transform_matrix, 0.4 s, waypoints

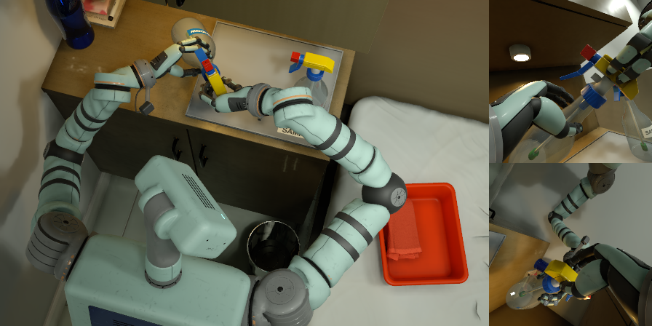R 537 5 1038, 71 52 -48, -62 78 -7, 18, tips 11 28 103, 20 58 105, 4 59 104. L 597 58 994, 32 -77 -55, -71 18 -68, 29, tips 7 -21 104, 20 -60 105, 2 -66 105. Base. Camera 0 -189 2150, 33 8 -94, 26 -97 0
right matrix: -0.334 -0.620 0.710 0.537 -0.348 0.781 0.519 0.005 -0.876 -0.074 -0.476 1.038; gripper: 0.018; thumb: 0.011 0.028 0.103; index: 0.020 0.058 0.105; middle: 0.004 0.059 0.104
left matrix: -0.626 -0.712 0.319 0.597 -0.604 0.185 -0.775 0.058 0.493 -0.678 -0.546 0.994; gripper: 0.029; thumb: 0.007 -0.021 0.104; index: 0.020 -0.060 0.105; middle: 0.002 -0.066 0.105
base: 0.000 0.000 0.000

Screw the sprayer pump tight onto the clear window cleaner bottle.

right matrix: -0.668 -0.235 0.706 0.538 0.274 0.804 0.527 0.005 -0.692 0.546 -0.472 1.036; gripper: 0.003; thumb: 0.015 0.057 0.089; index: 0.018 0.043 0.100; middle: 0.004 0.044 0.097
left matrix: -0.627 -0.710 0.320 0.596 -0.604 0.184 -0.776 0.058 0.492 -0.680 -0.544 0.994; gripper: 0.015; thumb: 0.011 -0.048 0.095; index: 0.019 -0.047 0.101; middle: 0.003 -0.052 0.101
base: 0.000 -0.001 -0.001
